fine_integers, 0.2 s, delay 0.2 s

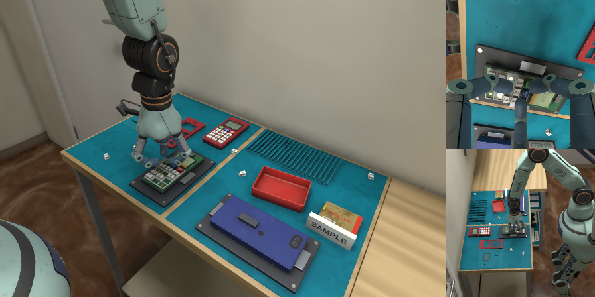R 373 14 42, 1 0 -100, 96 -27 1, 24, tips 0 -20 132, 17 10 132, -17 10 133. Base. Camera 34 -376 471, 66 44 -61, 58 -81 4
37312,1361,4197,24996,18984,150,2395,0,-1989,13248,1733,1023,13249,-1709,1022,13302,0,0,0

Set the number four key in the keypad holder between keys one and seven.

42363,-1133,5201,26755,16557,139,2374,0,-1993,13251,1689,1091,13244,-1725,1020,13295,-8,26,0
